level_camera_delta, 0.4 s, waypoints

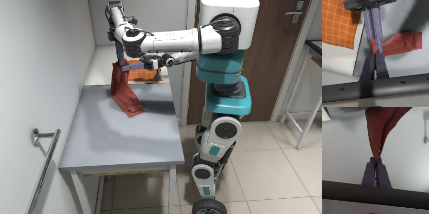R -189 627 1147, -87 -7 -48, 48 -29 -83, 7. L -197 593 1149, 1 100 0, 49 0 -87, 6. Base. Camera 1564, 0 60 80, 100 0 0

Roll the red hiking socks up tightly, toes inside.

R500500499500500500494 L500499501500500500512 B500500500
